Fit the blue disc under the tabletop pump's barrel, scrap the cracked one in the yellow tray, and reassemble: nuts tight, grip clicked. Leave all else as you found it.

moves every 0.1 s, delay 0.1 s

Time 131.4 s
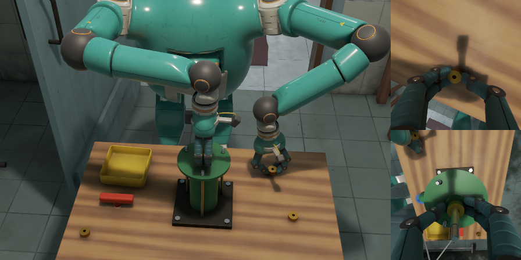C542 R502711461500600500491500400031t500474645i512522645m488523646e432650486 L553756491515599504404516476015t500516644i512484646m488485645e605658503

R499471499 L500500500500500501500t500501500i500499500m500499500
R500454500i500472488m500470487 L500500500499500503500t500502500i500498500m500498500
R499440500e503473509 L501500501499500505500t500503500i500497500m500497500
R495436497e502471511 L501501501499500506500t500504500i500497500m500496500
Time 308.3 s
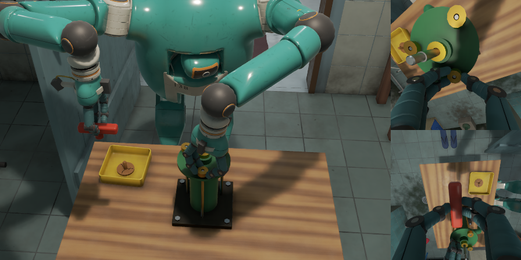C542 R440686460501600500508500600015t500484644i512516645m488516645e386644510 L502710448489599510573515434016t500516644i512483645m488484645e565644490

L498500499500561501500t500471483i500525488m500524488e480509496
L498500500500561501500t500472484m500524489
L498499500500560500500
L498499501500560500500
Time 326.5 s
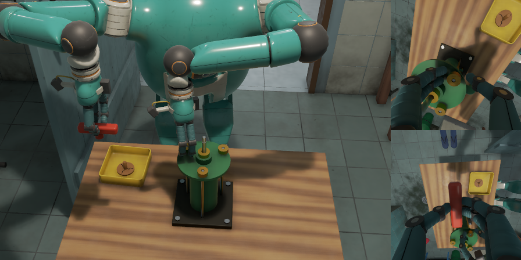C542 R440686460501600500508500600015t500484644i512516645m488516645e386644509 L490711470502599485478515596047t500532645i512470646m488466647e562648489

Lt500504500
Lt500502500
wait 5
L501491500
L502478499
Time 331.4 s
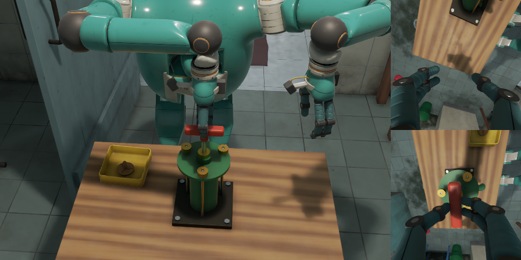C542 R502690461500600495508505600015t500483644i512516645m488515644e432640490 L565685463500600499478501597060t500539645i512462647m488462646e614645516

hold
Rt500536479m500468481
hold
hold
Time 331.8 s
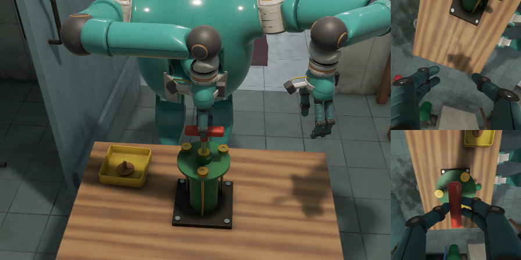C542 R502690461501600500508500600015t500483644i512515645m488515644e434641489 L565685463500600499478501597060t500539645i512462647m488462646e614645516

R500501500
R500503500
R500505500
R500505500
R500508500
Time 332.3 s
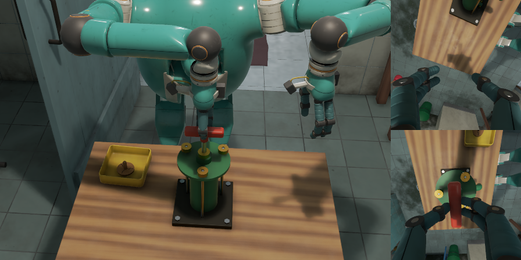C542 R502690461501600500508500600015t500483644i512515645m488515644e433642489 L565685463500600499478501597060t500539645i512462647m488462646e614645516

R500510500t500536478
R500513500
R500516500
R500518500501500501500t500538474i500471485m500471485
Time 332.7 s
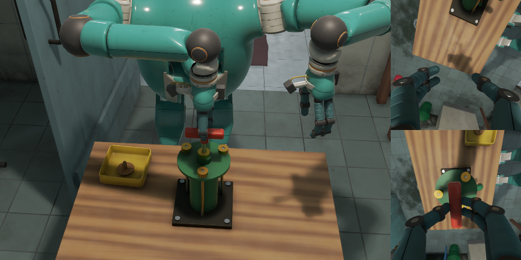C542 R502692461501600499508501600015t500483644i512516644m488515644e433643489 L565684463500600499478501597060t500539645i512462647m488462646e614645516

R499519499
hold
R500517499
R500512499
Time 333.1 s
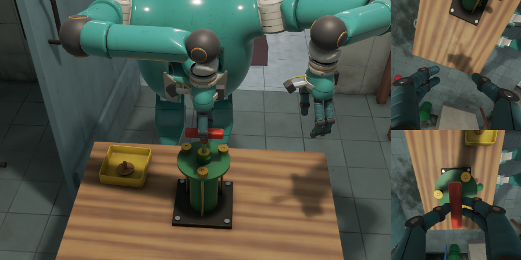C542 R502692461502600499508501600015t500484643i512516644m488516644e433643489 L565685463500600499478501597060t500539645i512462647m488462646e614645516

R500505499
R500500500
R500495500
R500494500
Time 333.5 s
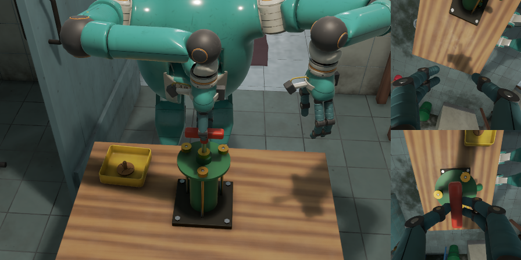C542 R502692461501600500508500600015t500484643i512517644m488517644e433643489 L566685463500600499478501597060t500539645i512462647m488462646e614645516

hold
hold
hold
R500502499t500529484i500476490m500476490
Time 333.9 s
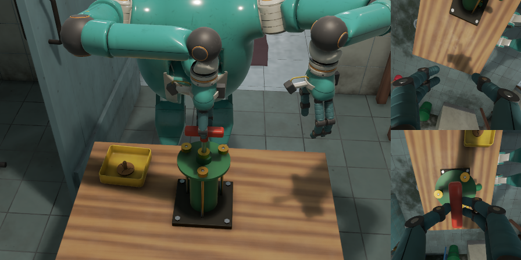C542 R502691461501600500508500600015t500484643i512517645m488517645e433642489 L565685463500600499478501597060t500539645i512462647m488462646e614645516

R500504500t500511496i500491498m500491498
R500503500t500499500i500501500m500501500
Rt500498500i500502500m500502500
Rt500498499i500503499m500503499
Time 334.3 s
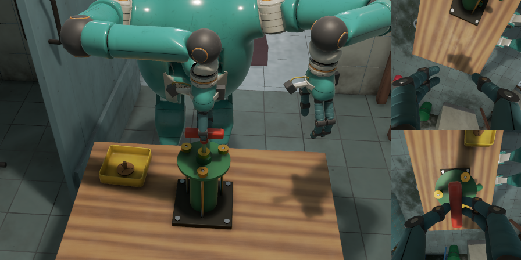C542 R502692461501600500508500600019t500482644i512518645m488518645e433643489 L565685463500600499478501597060t500539645i512462647m488462646e614645516

R500499500t500497500i500503500m500503500
R500487500t500486501i500513501m500513501
R497475500t500482501i500517501m500517501
R484470500t500485501i500514501m500514501
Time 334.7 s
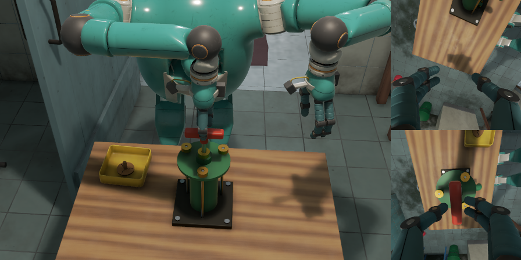C542 R502690461501600500508500600029t500477644i512523645m488523646e434642489 L565685463500600499478501597060t500539645i512462647m488462646e614645516

R467474500
R450484499t500496501
R441494498i500502500m500502500e450499513
R436499498e447501517 L500500500
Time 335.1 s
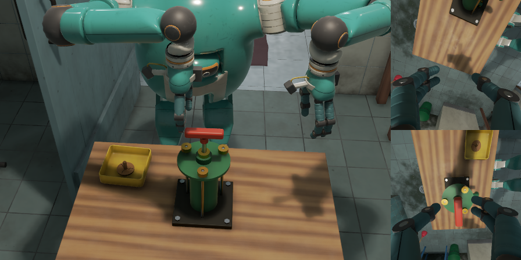C542 R486679461501600500508500600058t500461645i512537646m488537646e424638492 L566685463500600499478501597060t500539645i512462647m488462646e614645516

R437499499
R438499499
R441499499
R448499499
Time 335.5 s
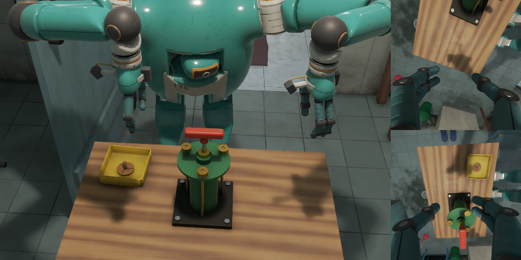C542 R459679460501600500508500600060t500461646i512538646m488538646e402639500 L566685463500600499478501597060t500539645i512462647m488462646e614645516

R456499499
R466500499
R476500499
R488500499
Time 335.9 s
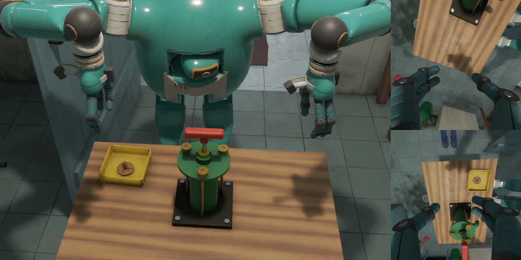C542 R441678460501600500508500600060t500461646i512538646m488538646e390642508 L566685463500600499478501597060t500539645i512462647m488462646e614645516

R496500500
hold
hold
hold
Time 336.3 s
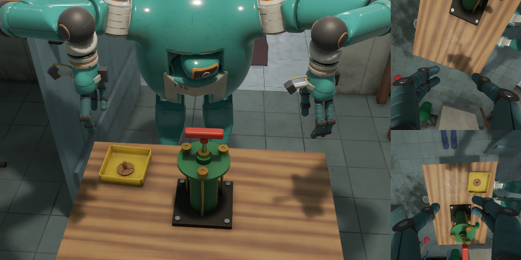C542 R439678460500600500508500600060t500461646i512538646m488538646e388642509 L566685463500600499478501597060t500539645i512462647m488462646e614645516

hold
hold
hold
hold
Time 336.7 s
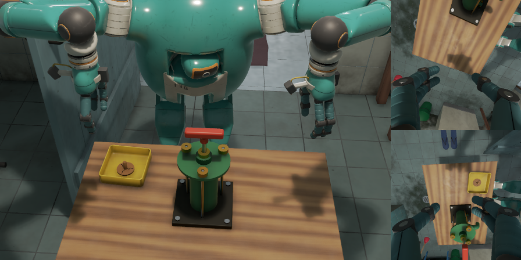C542 R439678460500600500508500600060t500461646i512538646m488538646e388642509 L566685463500600499478501597060t500539645i512462647m488462646e614645516

done
